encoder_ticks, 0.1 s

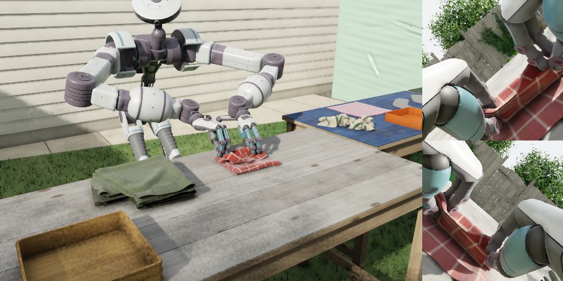R joints 112 39 -103 111 3 -67 90, 827 -54 841, 53 -4 -85, 84 17 52, 0, tips 23 59 152, 30 75 154, 6 58 152. L joints 111 44 -101 107 1 -51 85, 858 82 832, 53 -4 -85, -81 28 -52, 0, tips 23 -50 151, 29 -70 154, 6 -70 153. Torso joints 366. Base. Camera 2004 -803 1383, -81 48 -33, 52 86 -2
3321,2494,880,3314,2078,1287,3068,0,23,59,152,30,75,154,6,58,152,3305,2544,901,3263,2064,1469,3019,0,23,-50,151,29,-70,154,6,-70,153,366,0,0,2048

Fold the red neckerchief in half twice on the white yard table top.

3321,2494,882,3319,2084,1277,3067,0,25,83,139,29,59,148,6,54,149,3310,2545,889,3271,2057,1463,3030,0,25,-73,141,29,-53,147,6,-63,150,365,0,0,2048
